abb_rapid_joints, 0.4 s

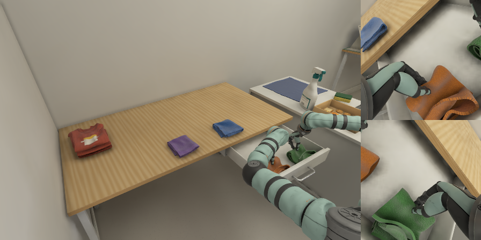R joints 61 67 -49 98 92 -91 70, 557 -289 737, -37 -1 -93, 93 0 -37, 3, tips 13 27 106, 18 42 106, 6 44 105. L joints 89 16 -68 71 87 -94 104, 557 -92 737, -36 -12 -92, -93 0 37, 5, tips 13 -25 106, 18 -42 105, 4 -42 106. Torso joints 130. Base. Camera 80 662 1523, 74 -39 -55, -49 -87 -4
T_ROB_R: MoveAbsJ [61.5,66.6,-48.6,97.9,91.9,-90.5,70.0], vmax, fine, tool0;
T_ROB_R: g_MoveTo 3.5;
T_ROB_R: Set_thumb [12.6,27.2,105.5];
T_ROB_R: Set_index [17.9,42.3,105.6];
T_ROB_R: Set_middle [6.2,44.3,105.2];
T_ROB_L: MoveAbsJ [89.0,16.3,-68.1,70.7,86.6,-93.7,103.5], vmax, fine, tool0;
T_ROB_L: g_MoveTo 4.5;
T_ROB_L: Set_thumb [12.9,-24.7,106.0];
T_ROB_L: Set_index [17.7,-41.6,105.3];
T_ROB_L: Set_middle [4.5,-42.0,105.5];
Set_torso [130.3];
Set_base [0.0,0.0,0.0];

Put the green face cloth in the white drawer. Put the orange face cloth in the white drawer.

T_ROB_R: MoveAbsJ [61.7,61.6,-48.4,90.1,86.0,-86.0,64.9], vmax, fine, tool0;
T_ROB_R: g_MoveTo 0.0;
T_ROB_R: Set_thumb [17.7,65.9,85.4];
T_ROB_R: Set_index [14.9,19.0,91.8];
T_ROB_R: Set_middle [4.3,33.4,99.2];
T_ROB_L: MoveAbsJ [89.1,12.1,-68.1,59.4,81.5,-87.7,94.8], vmax, fine, tool0;
T_ROB_L: g_MoveTo 0.0;
T_ROB_L: Set_thumb [17.8,-65.7,85.1];
T_ROB_L: Set_index [14.8,-18.2,91.5];
T_ROB_L: Set_middle [4.2,-29.7,98.4];
Set_base [0.0,0.1,0.0];
